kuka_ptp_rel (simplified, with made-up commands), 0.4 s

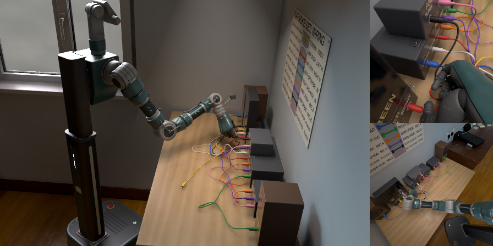R joints 21 21 13 84 -27 -98 135, 516 -529 848, 52 -39 -76, -78 -59 -22, 11, tips 18 28 107, 18 66 108, 6 43 74, -10 41 66, -21 40 58. Torso joints 709. Base. Camera -944 -1343 1767, 69 56 -46, 64 -77 2

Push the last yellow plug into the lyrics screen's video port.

PTP_REL {A1 -17.06, A2 5.91, A3 6.74, A4 18.10, A5 17.42, A6 8.32, A7 -18.48}
GRIP(11.2)
SET_little({little_x -0.4, little_y -1.0, little_z 0.7})
SET_base({forward -0.3, left 0.2, turn_left 0.00})
